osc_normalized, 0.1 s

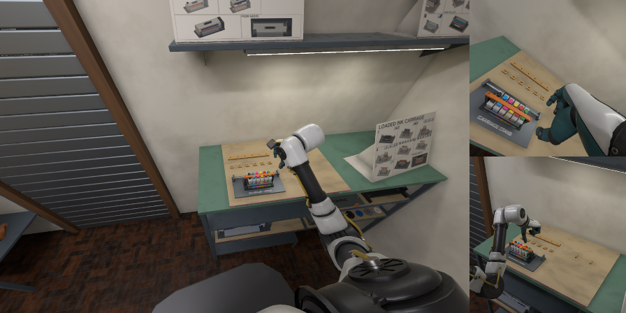R 471 -355 187, 0 0 -100, 99 -17 0, 32, tips 15 14 124, 15 79 126, 7 43 74, -10 40 66, -21 39 59. Base. Camera 76 -30 665, 69 -22 -69, -31 -95 0

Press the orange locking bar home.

done
